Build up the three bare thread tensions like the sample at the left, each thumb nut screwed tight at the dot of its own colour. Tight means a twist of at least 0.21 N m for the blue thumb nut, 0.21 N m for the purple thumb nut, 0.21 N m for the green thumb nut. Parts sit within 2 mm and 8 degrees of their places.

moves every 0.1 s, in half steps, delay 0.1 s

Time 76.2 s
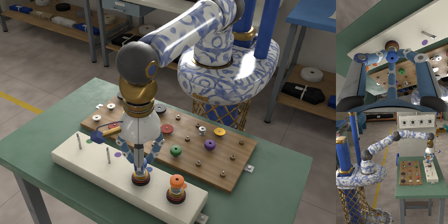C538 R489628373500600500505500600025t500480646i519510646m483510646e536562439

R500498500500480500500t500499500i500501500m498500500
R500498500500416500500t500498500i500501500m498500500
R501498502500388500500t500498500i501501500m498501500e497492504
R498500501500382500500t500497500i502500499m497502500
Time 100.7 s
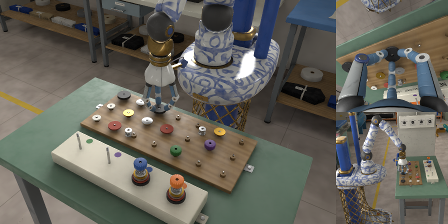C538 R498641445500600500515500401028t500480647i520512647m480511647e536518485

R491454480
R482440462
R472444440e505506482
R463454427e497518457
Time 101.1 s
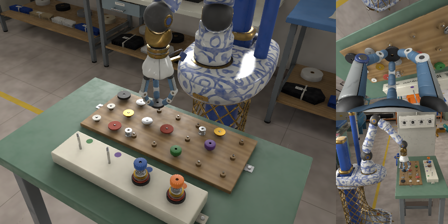C538 R496632441500600500515500401028t500480647i520512647m480511647e537517488

R459466418
R457474414
R456478412
R456482412
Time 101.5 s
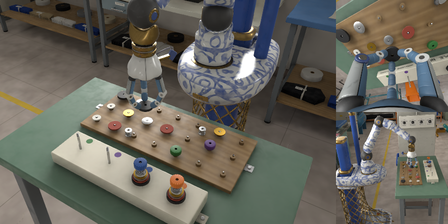C538 R488624424500600501515501401028t500480647i520512647m480511647e535522477

R456484412
R458486411
R456490412
R457496414
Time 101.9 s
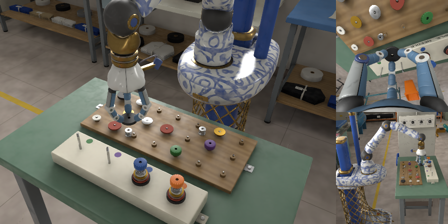C538 R479620404500600501515501401028t500480647i520512647m480511647e528533463

R462504425
R468508438
R480510458
R490512478
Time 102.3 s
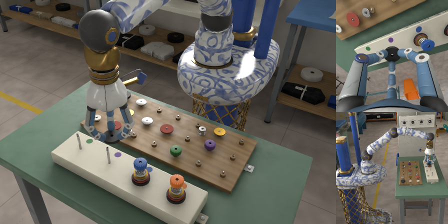C538 R470620388500600501515501401028t500480647i520512647m480511647e518549451

R496508491
hold
hold
hold
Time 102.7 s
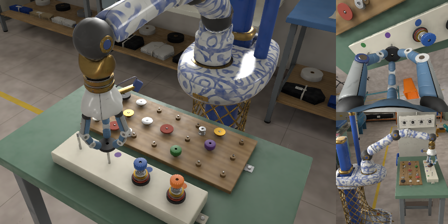C538 R469622384500600500515500401028t500480647i520512647m480511647e516553450

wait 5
R499500503
R498500505
R497502504
R498506501
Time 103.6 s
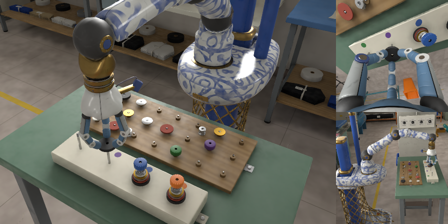C538 R469622385500600500515500401028t500480647i520512647m480511647e517552450

R500510500
R500512500
R500520500
R500528500
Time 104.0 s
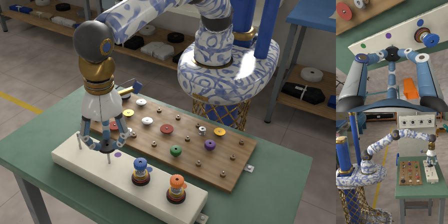C538 R469624385500600500515500401028t500480647i520512647m480511647e516553450

R500538500e509510491
R500544500
R500540500
R498532501
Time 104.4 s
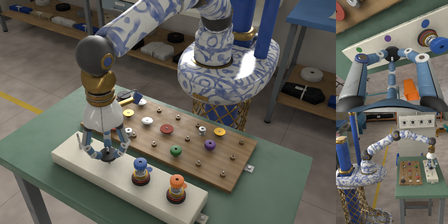C538 R469632385500600500515500401028t500480647i520512647m480511647e517555448

R501520502
R501510502
R500504500t500509495i486492493m515492492
Rt500498498i497498497m503498497
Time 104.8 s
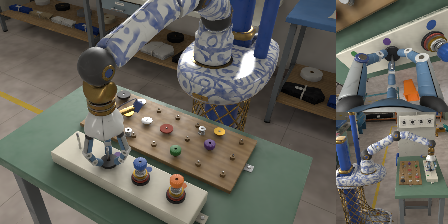C538 R469637385500600500515500401028t500480647i520512647m480512647e517556447

Rt500490500i505503500m495503499
Rt500489501i507504500m493504500
Ri507504501m493505501
Rt500497500i503502500m496502500
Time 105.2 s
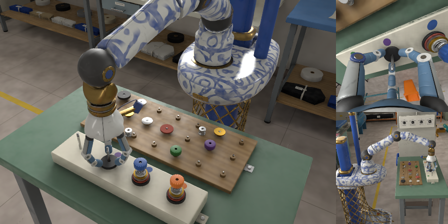C538 R469637385500600500515500401039t500472646i523514646m477513646e517556447

Rm499501500
hold
hold
R500484500t500499500i501501500m499501500
R500466500
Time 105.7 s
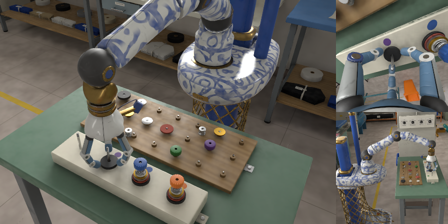C538 R469637385500600500515500401046t500469646i526515646m473516646e517556447

R502440504
R508424507
R525434526
R546458547
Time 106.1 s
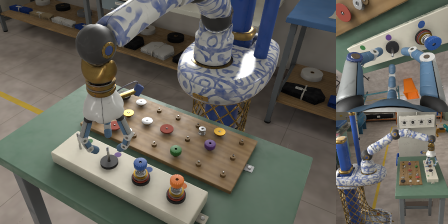C538 R470624386500600500515500401048t500468646i527516646m472516647e518552450

R562484566
R571504575
R574516576
R574522573
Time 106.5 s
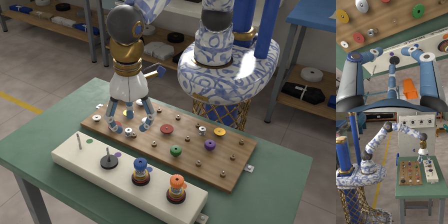C538 R484622401500600499515499401048t500468646i527516646m472516647e529535460

R574528573e545456552
R569532571
R560536560
R546540547
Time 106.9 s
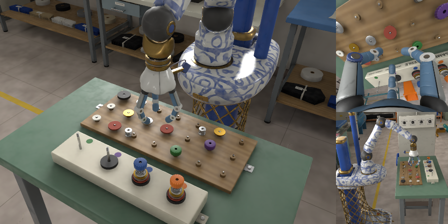C538 R499628417500600500515500401048t500468646i527516646m472516647e538524473

R527534529
R512526512
R504514503
hold
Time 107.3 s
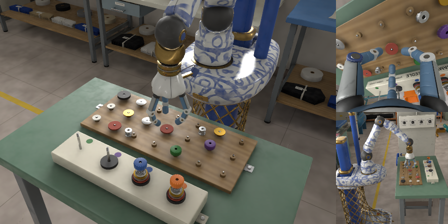C538 R504635422500600500515500401048t500468646i527516646m472516647e540523475

hold
hold
hold
R500508500
R500518500
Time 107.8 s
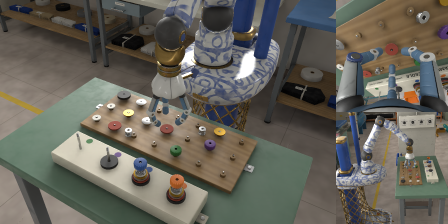C538 R504635422500600500515500401048t500468646i527516646m472516647e540523475

R500524500
R500524500
R500520500
R500516500t500502500i498499500m502498500
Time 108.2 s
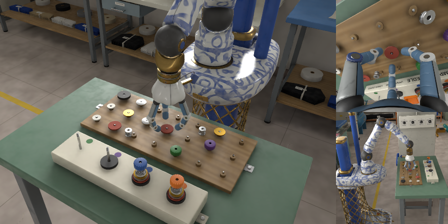C538 R504640422500600501515501401048t500468646i527516646m472516647e540524472

R500510500i497498499m503498499
R500506500t500507498i491494497m510494497
Rt500501500i499499500m502499500
Rt500505499i494496498m507496498
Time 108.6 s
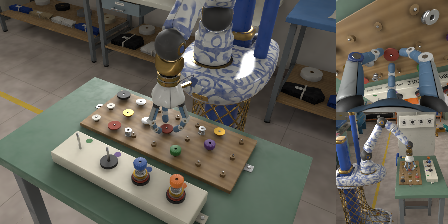C538 R504643422500600501515501401036t500473645i522513645m478513645e539525471

Rt500500502i501501502m499501502
Rt500502501i499499501m502499501
Rt500503501i499499502m501499502
Rt500505500i497498501m503498501
Rt500505500i496498500m504498500
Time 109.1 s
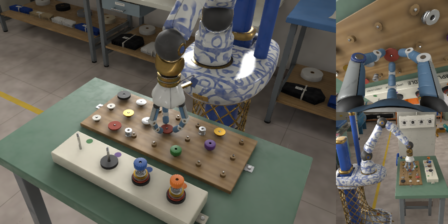C538 R504643422500600500515500401033t500475647i521512646m480512646e539525471

Rt500501500i495497500m501500500
Rt500499500i498499500
Rt500506498i493496497m509495497
Rt500509497i491495495m511493495
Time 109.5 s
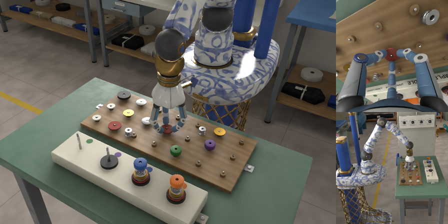C538 R504642422500600500515500401027t500478647i518510647m481511647e539525471

Rt500508497i491495495m511494495
Rt500509496i490495495m512493494
Ri489494494
Rt500510496i487493494m514492493
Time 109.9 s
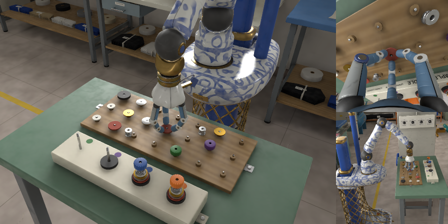C538 R504642422500600500515500401024t500480646i517509646m483510647e539525471

R500498500t500511495i486493493m515492492
R500486500t500512495i485492492m516491491
R496466497t500513494i484492491m517491490
R484442485t500514494i483491491m518490490
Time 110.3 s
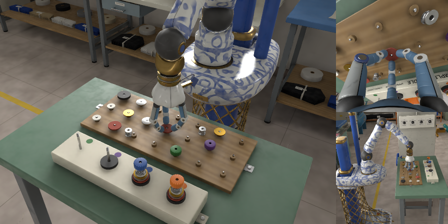C538 R504641422500600500515500401024t500480646i517509646m483510647e539525472

R469428468t500514493i482490490m519489489
R452434450
R436450435e480528458
R427464426e473542444
